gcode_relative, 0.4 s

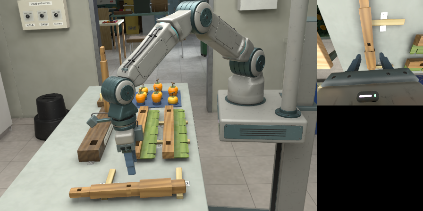R 425 513 105, -8 -1 -100, 17 -99 0, 56. Base. Camera 212 1263 581, 16 -92 -36, -99 -15 -5

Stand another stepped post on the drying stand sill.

G91 G1 X-0.4 Y1.2 Z-10.2 A0.0 B0.0 C0.5 S58.5
